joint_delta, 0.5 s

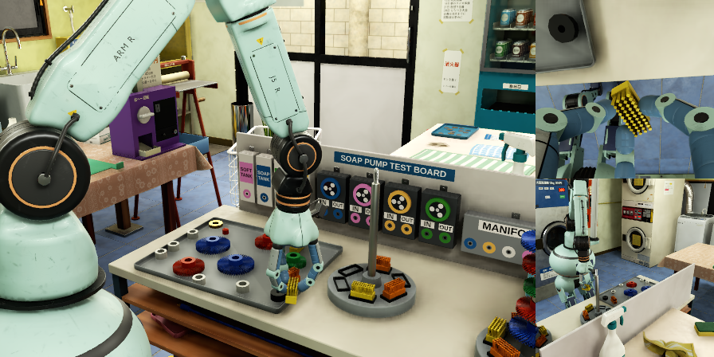R joints 29 30 125 15 22 82, 320 -181 851, -2 5 -100, -57 -82 -3, 22, tips 0 -17 146, 20 11 147, -15 9 145. Torso joints 290. Base. Camera -434 -653 1359, 78 53 -33, 56 -83 -2

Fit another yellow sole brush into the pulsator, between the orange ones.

R605599266442640345484t500504499i491495496m504497498 B500500500
